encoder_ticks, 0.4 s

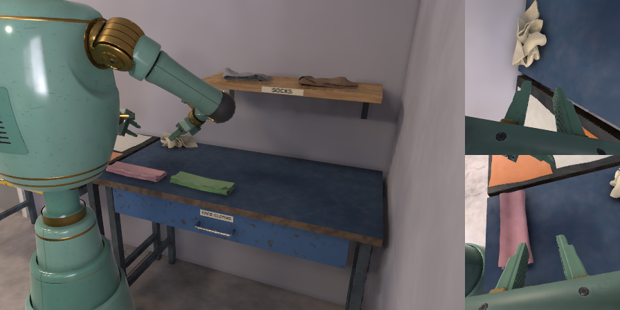R joints 46 41 -63 83 119 -62 -55, 473 -124 942, 6 75 -66, 100 -4 5, 39. L joints 57 32 -94 94 16 -63 18, 544 119 911, 78 -13 -61, -61 6 -79, 31. Torso joints 441. Base. Camera -701 -826 1390, 87 34 -36, 37 -93 2
2573,2517,1333,2996,3405,1346,1418,39,2692,2414,974,3112,2227,1327,2257,31,441,0,0,2048

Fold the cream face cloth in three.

2554,2459,1413,2843,3576,1277,1290,39,2675,2332,975,2914,1978,1441,2353,34,440,0,0,2048
